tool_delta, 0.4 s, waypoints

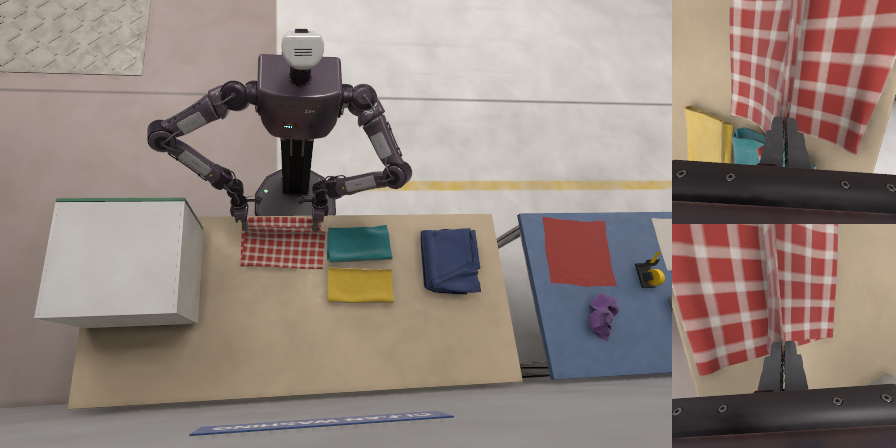R -217 1780 596, 17 83 -52, 3 -54 -84, 2. L 90 1779 609, -9 84 -54, -4 54 84, 2. Base. Camera 2686, 10 94 33, 99 -10 0

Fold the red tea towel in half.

R498461505496499500502 L494538505504500501498 B500500500
